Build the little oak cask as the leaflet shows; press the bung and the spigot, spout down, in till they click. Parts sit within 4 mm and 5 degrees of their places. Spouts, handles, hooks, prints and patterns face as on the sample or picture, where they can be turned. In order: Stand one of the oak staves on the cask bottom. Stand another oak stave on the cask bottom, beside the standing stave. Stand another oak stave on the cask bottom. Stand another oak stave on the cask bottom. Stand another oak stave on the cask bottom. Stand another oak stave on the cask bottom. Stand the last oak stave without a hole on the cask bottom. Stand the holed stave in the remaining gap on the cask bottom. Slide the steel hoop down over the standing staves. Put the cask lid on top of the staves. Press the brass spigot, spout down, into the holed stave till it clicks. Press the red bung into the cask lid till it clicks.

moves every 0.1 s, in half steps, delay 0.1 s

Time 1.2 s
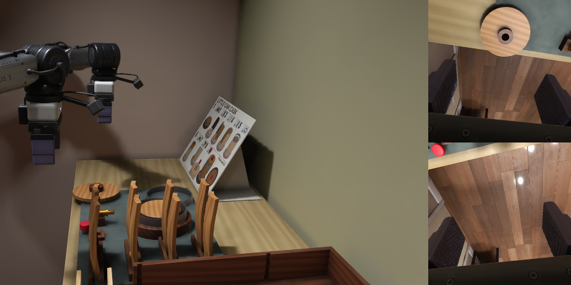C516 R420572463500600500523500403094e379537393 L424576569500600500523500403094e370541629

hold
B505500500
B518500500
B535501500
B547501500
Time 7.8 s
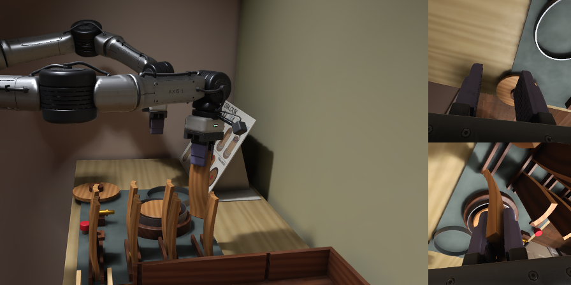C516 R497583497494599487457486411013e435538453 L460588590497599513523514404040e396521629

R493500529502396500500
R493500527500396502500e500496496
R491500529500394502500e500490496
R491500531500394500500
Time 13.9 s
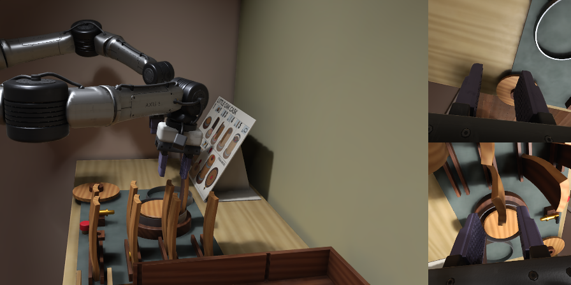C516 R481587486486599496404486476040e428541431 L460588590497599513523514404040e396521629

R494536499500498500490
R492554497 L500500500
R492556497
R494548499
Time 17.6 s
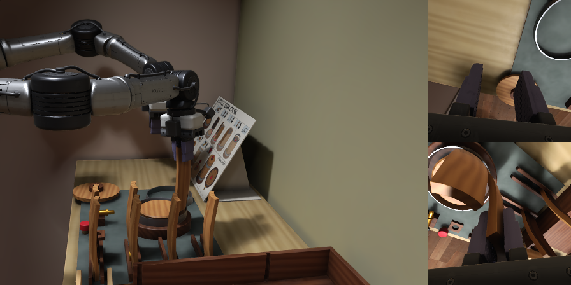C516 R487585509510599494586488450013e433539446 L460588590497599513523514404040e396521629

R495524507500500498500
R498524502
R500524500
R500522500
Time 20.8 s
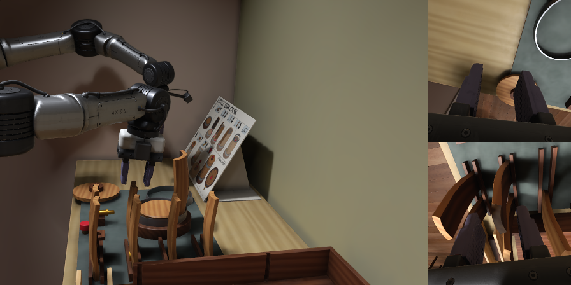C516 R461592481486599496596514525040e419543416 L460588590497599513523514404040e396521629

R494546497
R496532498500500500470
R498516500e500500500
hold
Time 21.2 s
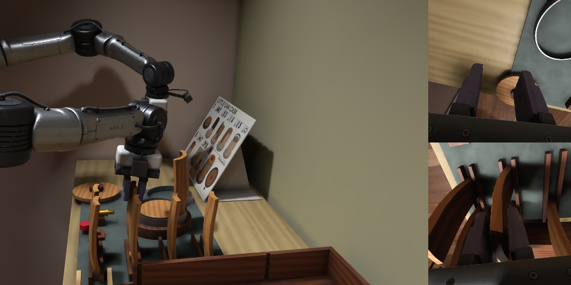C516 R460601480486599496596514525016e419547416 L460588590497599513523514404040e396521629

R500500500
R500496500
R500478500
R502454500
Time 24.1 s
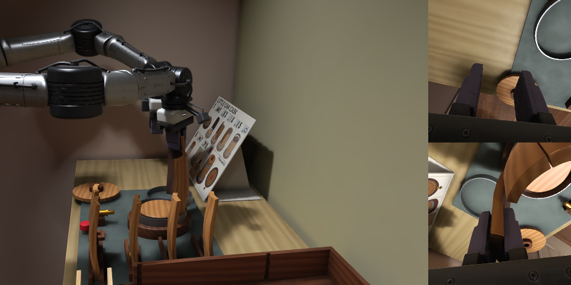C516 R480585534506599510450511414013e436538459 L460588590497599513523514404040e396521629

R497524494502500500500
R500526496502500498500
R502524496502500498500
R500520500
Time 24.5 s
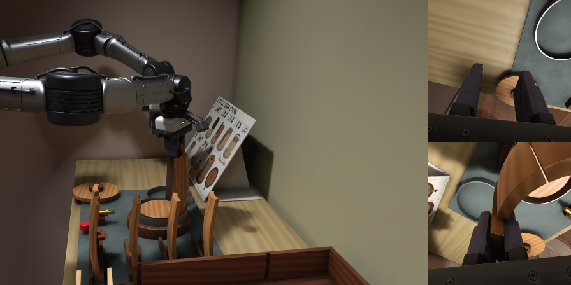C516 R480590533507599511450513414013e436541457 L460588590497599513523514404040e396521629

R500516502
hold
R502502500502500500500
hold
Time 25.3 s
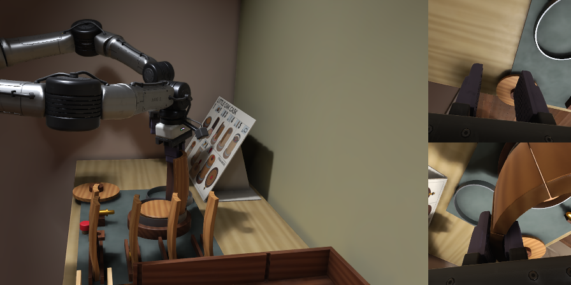C516 R480594533507599512450513414013e436543457 L460588590497599513523514404040e396521629

hold
hold
hold
R500496500
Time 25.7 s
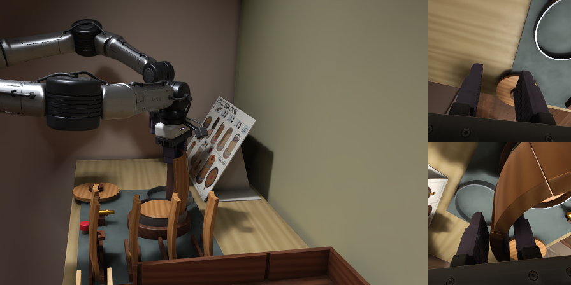C516 R480594533507599512450514414030e436543457 L460588590497599513523514404040e396521629

R500476496
R497452490500498500510e499472488 Le500500500
R498438476500482500500e496468476
R500440458500462502500e492472465
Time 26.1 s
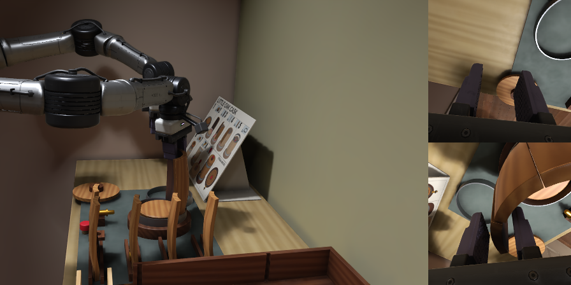C516 R480589532507599512451514414030e435540456 L460588590497599513523514404040e396521629

R505464429500432502500e486490443
R509488405500406500500e483500433
R511500392500392500500
R511500392500388500500
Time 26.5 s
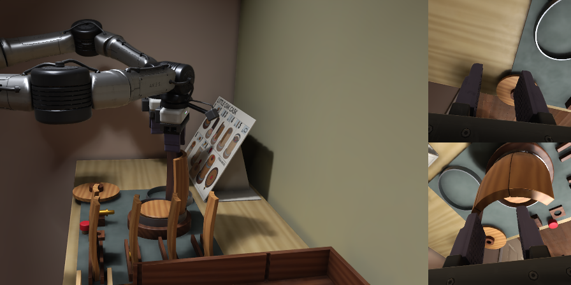C516 R480581518501599514493514401040e433537445 L460588590497599513523514404040e396521629

R511500392500388500500
R513500390500388500500e483502455
R513502390498388500500e484498461
R513504390498388500500e484498465
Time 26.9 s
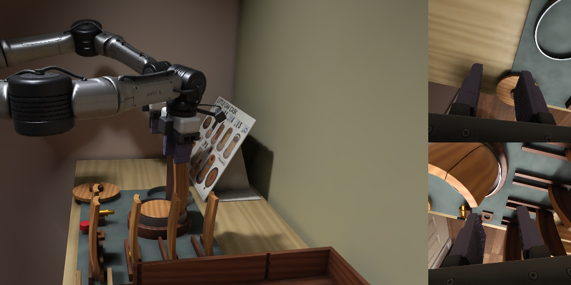C516 R483581496491599511566514426040e429539433 L460588590497599513523514404040e396521629

R512516394500388500500e482508464
R512524400500392500500e483508468
R510528421500410500500
R508528443498434500500
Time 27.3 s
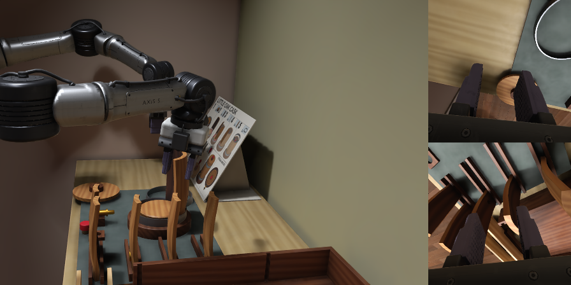C516 R485583474486599501599514494040e425539426 L460587590497599513523513404040e396521629

R503514470498464500500
hold
R500500500500498500500
hold
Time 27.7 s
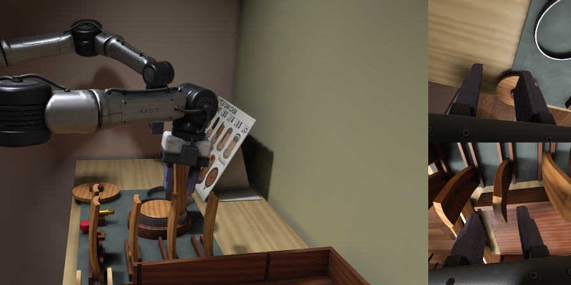C516 R486587466486599496596514525040e424541423 L460588590497599513523514404040e396521629

hold
R498518500500500500496
R496536500500500500490
R492554499
R492556499
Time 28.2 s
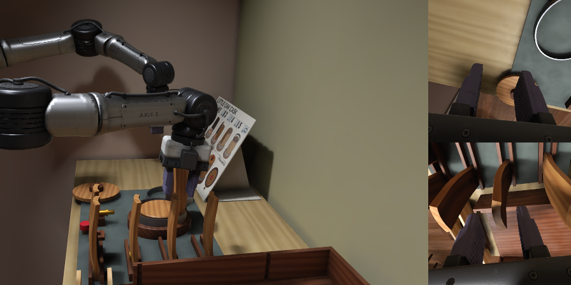C516 R486591466486599496596514525040e424542423 L460588590497599513523514404040e396521629

R492548499
R496532498500498500470
R498516498
hold
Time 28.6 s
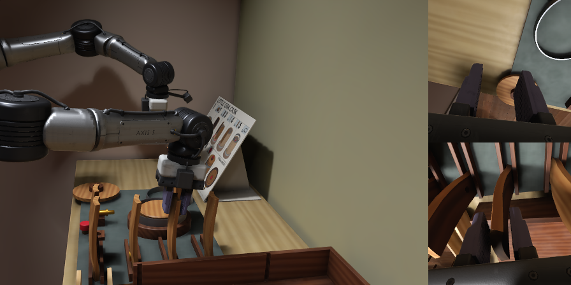C516 R484600466486599496596515525021e423547422 L460588590497599513523514404040e396521629

hold
R500496500
R500478500
R500454502e500474498
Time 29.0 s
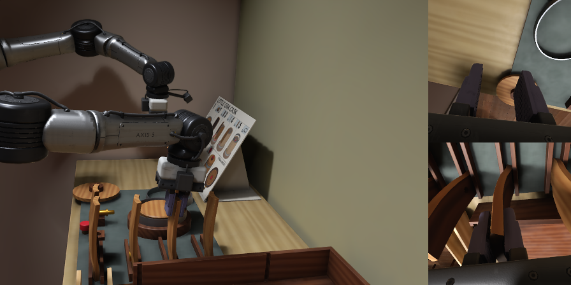C516 R484601466486599496596515526013e423547422 L460588590497599513523514404040e396521629

R500422504500502500500
R495408515500508500500
R481432552500536500500
R467470592500566498500
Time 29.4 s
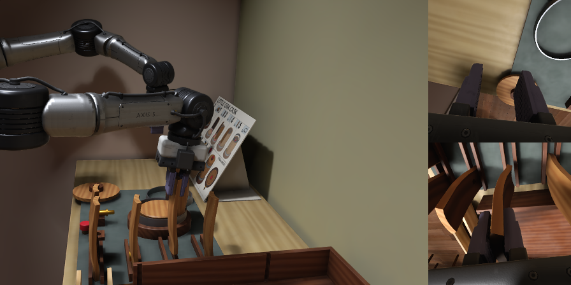C516 R484587467486599497596514523013e423541422 L460588590497599513523514404040e396521629

R459496615500580498500e515496527
R458500619502582498500e515496529
R457498617502584500500e518496534
R458500619500584500500e520502542
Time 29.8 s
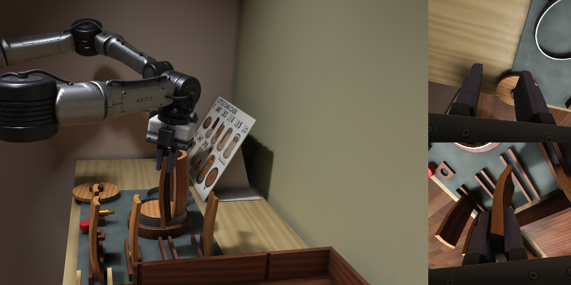C516 R477583488488599503595513473013e426539427 L460588590497599513523514404040e396521629

R458500619500584500500e523494552
R459500617500584500500e524498556
R461500612500582500500e522494560
R465500608500576498500
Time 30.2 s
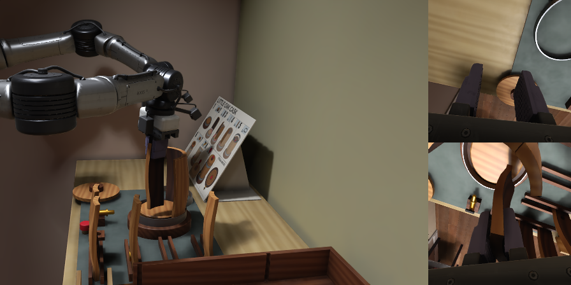C516 R468583512492599509564512424013e430539437 L460588590497599513523514404040e396521629

R481504588500556500500
R501504568500536500500
R519506548500518500500
R522508536
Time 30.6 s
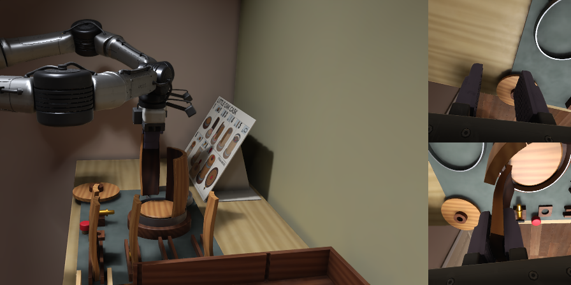C516 R463584531497599511528512405013e434538450 L460588590497599513523514404040e396521629

R516506519
hold
hold
hold
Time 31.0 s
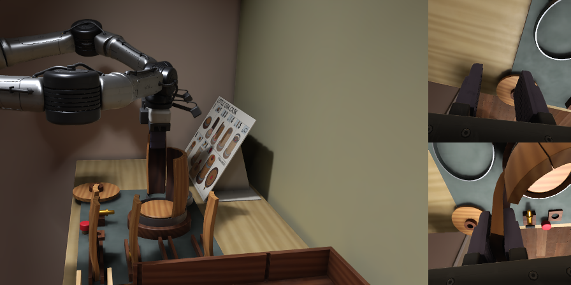C516 R467585536497599511525512404013e435539456 L460588590497599513523514404040e396521629

R504506496
R505514491502498500500
R505522489
R503524494
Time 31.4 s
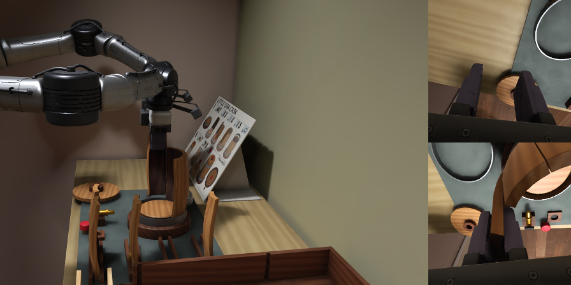C516 R467587535497599512526512404013e435540455 L460588590497599513523514404040e396521629

R502524498502500502500
R502524500
R502520500
R500516500502500500500
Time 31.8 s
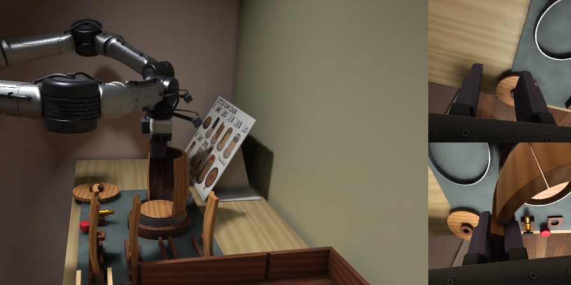C516 R468592534496599513526513404013e435543454 L460588590497599513523514404040e396521629

hold
hold
R500500502
hold
R500500502500500500517
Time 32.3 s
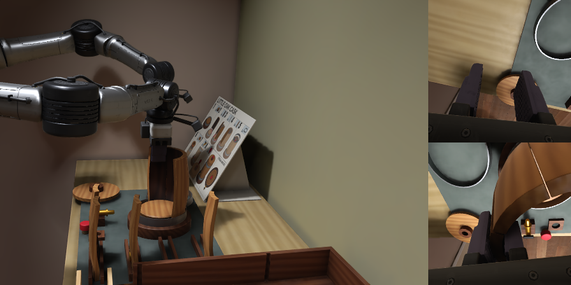C516 R468594534496599513526514404013e435544454 L460588590497599513523514404040e396521629

hold
hold
hold
hold
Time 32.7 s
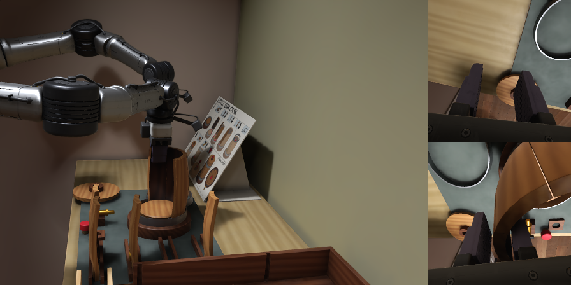C516 R468594534496599513526513404029e435544454 L460588590497599513523514404040e396521629

hold
R500496498
R500476496
R501452490500498500510e499472490
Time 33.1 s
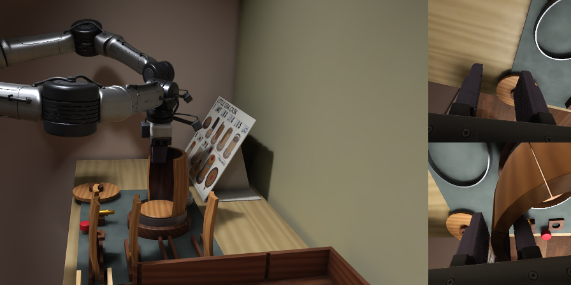C516 R468593534496599513526514404030e435544454 L460588590497599513523514404040e396521629

R495438474500486500500e496464476 Le500500500
R485440453500472500500e490466457
R468464419500446500500
R453486390500424500500
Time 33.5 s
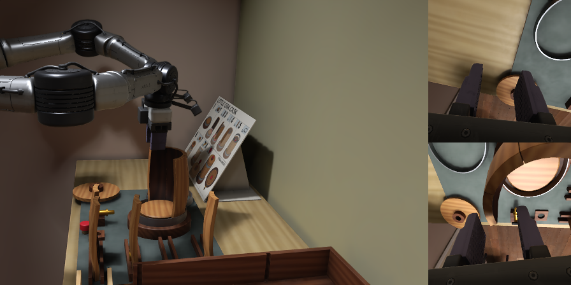C516 R466581527495599513539514409040e434538449 L460588590497599513523514404040e396521629

R447500375500412502500
R445502375498408502500
R445502375498408500500e445504397
R445504375500410500500e438500400
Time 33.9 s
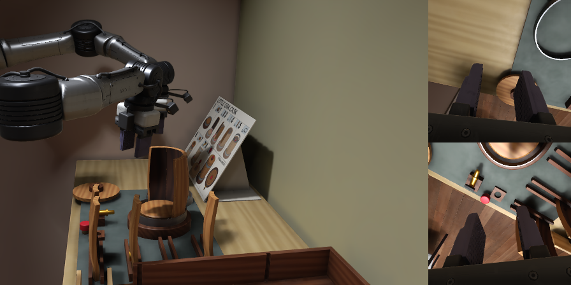C516 R455581502488599507585514449040e426539428 L460588590497599513523513404040e396521629

R450516378500410502500e434506406
R453528388498414502500e436510420
R463530413498432500500e450514441
R476526440498454500500e462510460
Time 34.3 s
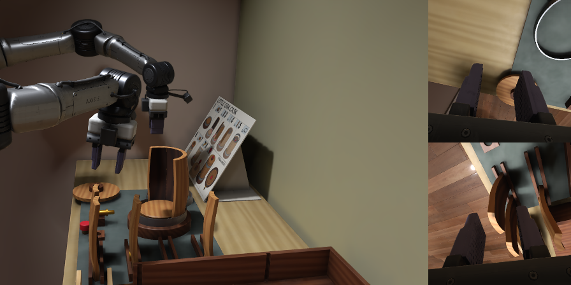C516 R445584478486599500599514507040e413540409 L460588590497599513523514404040e396521629

R489518471498476500500
hold
hold
R500498500
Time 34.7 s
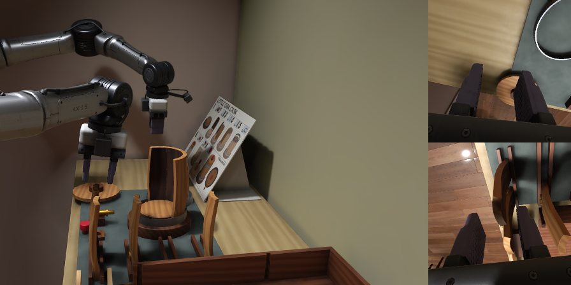C516 R442587473487599497596514523040e408542403 L460588590497599513523514404040e396521629

hold
hold
R498518500500500502496
R494538501500500502490
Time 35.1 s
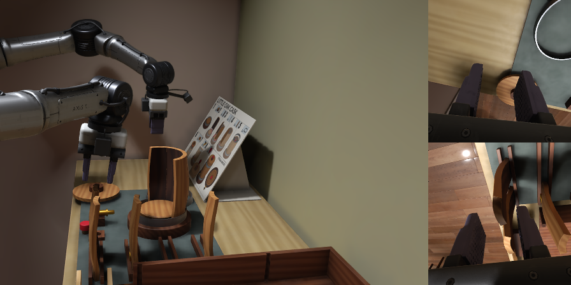C516 R442587473487599497597514522040e408542403 L460588590497599513523514404040e396521629

R492554499
R492556499
R494548499
R494532499500500500468
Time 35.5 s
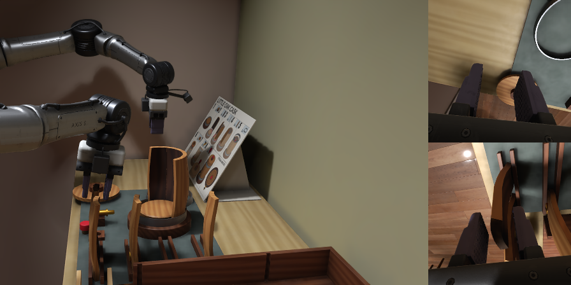C516 R441598472486599497596515522030e408545403 L460588590497599513523514404040e396521629

R496516498
hold
hold
R500498500
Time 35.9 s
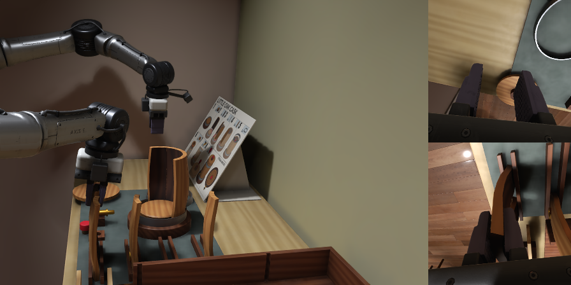C516 R440601472486599497596515522013e407547403 L460588590497599513523514404040e396521629

R500476500
R500448502500502500500
R503418514500506500500
R509408531500514500500e520464518 Le500500500
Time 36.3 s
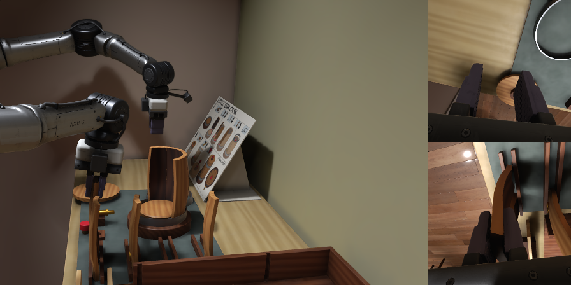C516 R440594473486599497597515521013e407545403 L460588590497599513523514404040e396521629

R519434572502532498500e545468548
R527474608500548498500
R529498630500558498500
R531500634500560498500
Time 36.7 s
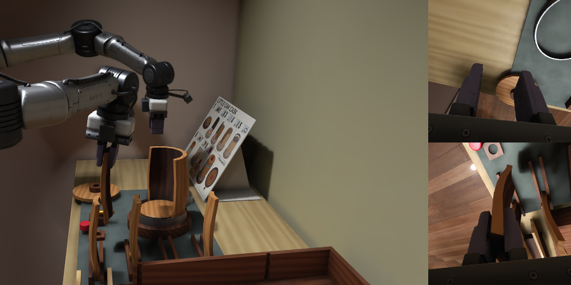C516 R445583489486599500599514496013e416540412 L460588590497599513523514404040e396521629

R531502630502558496500
R530502624500554496500
R528504604500542498500e539496591
R528506580500528498500e527494574
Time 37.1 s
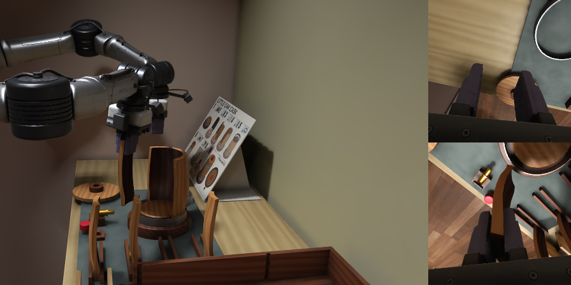C516 R451583516489599504590512458013e429540433 L460588590497599513523514404040e396521629

R528508558502514498500
R522508542
R514504523
R507502507
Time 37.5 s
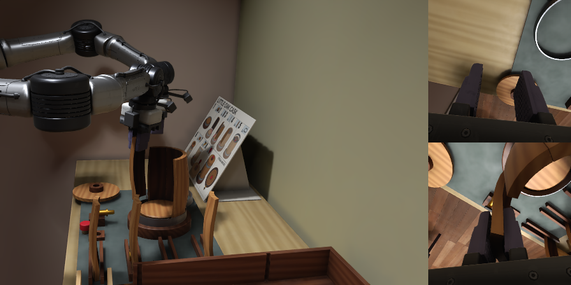C516 R456585527490599506586512450013e433540446 L460588590497599513523514404040e396521629

hold
hold
R504508500500500502500
R510516497
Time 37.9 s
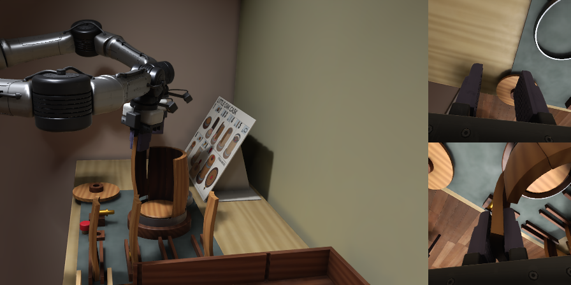C516 R456585527490599506586511450013e434540447 L460588590497599513523514404040e396521629

R510522497500500502500
R506522499502500502500
R504524500
R502524500
